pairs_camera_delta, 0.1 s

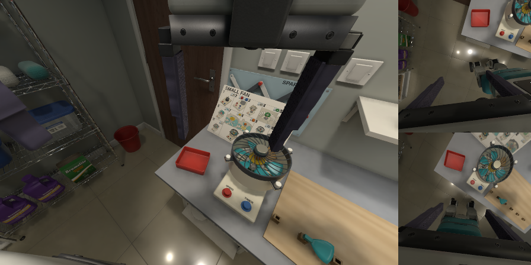R 44 4 203, 0 74 68, 98 12 -13, 128. L -262 -4 165, 0 74 67, 98 12 -13, 128. Base. Head 10 42. Camera 585, 0 -74 -67

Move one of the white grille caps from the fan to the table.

R: position x=+1 y=+0 z=+0 | L: position x=+0 y=+0 z=+0 | base forward=+13 left=-1 turn_left=-6.7 | head pan=+0.1 tilt=-0.1
